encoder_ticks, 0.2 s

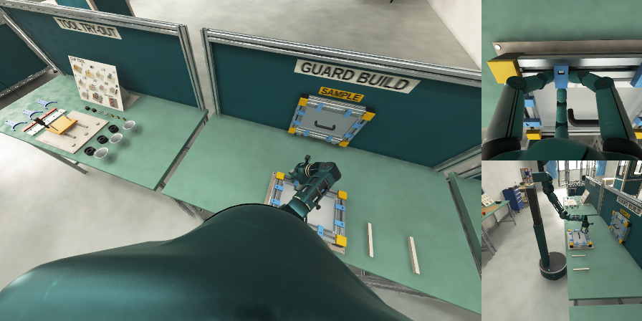R joints 34 26 70 40 -92 97, 494 -193 68, 0 0 -100, -61 -79 0, 26, tips 0 -23 152, 19 11 152, -17 10 152. Torso joints 811. Base. Camera 97 15 842, 52 12 -85, 22 -97 0
2434,2346,2847,2504,998,3150,26,0,-23,152,19,11,152,-17,10,152,811,0,0,2048

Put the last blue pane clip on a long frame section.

2434,2345,2861,2504,988,3159,36,0,-26,152,23,14,152,-22,13,152,811,0,0,2048
